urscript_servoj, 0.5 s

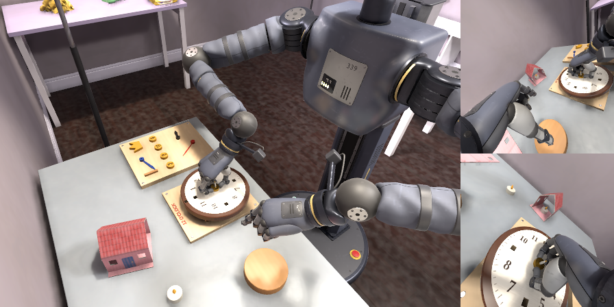R joints 69 34 -97 119 28 -83 95, 474 -79 28, 0 1 -100, 100 -5 0, 9, tips 16 29 106, 18 62 107, 6 44 67, -10 40 59, -21 40 54. L joints 93 67 -104 120 82 -32 22, 487 162 154, -2 -27 -96, -79 59 -16, 64, tips 15 7 124, 15 -99 126, 6 -44 74, -10 -40 66, -22 -39 59. Torso joints 654. Base. Camera 787 427 726, -43 -60 -68, -82 58 1
servoj([1.2066, 0.5982, -1.6967, 2.0690, 0.4938, -1.4564, 1.6588]) # right
rq_move(232) # right
set_thumb([0.016, 0.029, 0.106]) # right
set_index([0.018, 0.062, 0.107]) # right
set_middle([0.006, 0.044, 0.067]) # right
set_ring([-0.010, 0.040, 0.059]) # right
set_little([-0.021, 0.040, 0.054]) # right
servoj([1.6226, 1.1641, -1.8164, 2.0895, 1.4379, -0.5600, 0.3764]) # left
rq_move(85) # left
set_thumb([0.015, 0.007, 0.124]) # left
set_index([0.015, -0.099, 0.126]) # left
set_middle([0.006, -0.044, 0.074]) # left
set_ring([-0.010, -0.040, 0.066]) # left
set_little([-0.022, -0.039, 0.059]) # left
set_torso([0.654])
set_base([0.000, 0.000, 0.0000])

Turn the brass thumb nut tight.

servoj([1.1575, 0.4917, -1.6400, 2.0107, 0.5224, -1.7320, 1.9203]) # right
rq_move(255) # right
set_thumb([0.019, 0.040, 0.102]) # right
set_index([0.020, 0.051, 0.102]) # right
set_middle([0.006, 0.044, 0.063]) # right
set_ring([-0.010, 0.042, 0.057]) # right
set_little([-0.021, 0.041, 0.051]) # right
servoj([1.6228, 1.1635, -1.8164, 2.0923, 1.4321, -0.5607, 0.3824]) # left
rq_move(84) # left
set_thumb([0.015, 0.008, 0.125]) # left
set_index([0.015, -0.101, 0.125]) # left
set_little([-0.021, -0.040, 0.059]) # left
